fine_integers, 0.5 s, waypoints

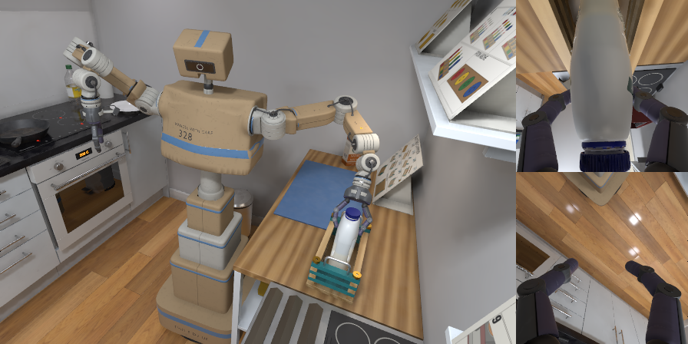R 294 -312 331, 1 0 -100, 80 61 0, 62, tips 0 -40 146, 0 39 147. L 211 631 183, 60 -6 -80, 11 99 1, 64, tips 0 41 146, 0 -40 147. Base. Camera 1076 544 837, -83 -24 -50, -32 94 7
29426,-31178,33129,13923,28095,6,6199,0,-3960,14628,0,3899,14675,21120,63121,18271,1460,24915,-413,6427,0,4075,14591,0,-4012,14659,0,0,0

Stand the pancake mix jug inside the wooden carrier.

29386,-31107,33161,13914,28085,-1,6203,0,-3954,14631,0,3866,14672,20970,63183,18147,1441,24957,-429,10329,0,5993,14616,0,-5827,14707,2,-1,-1
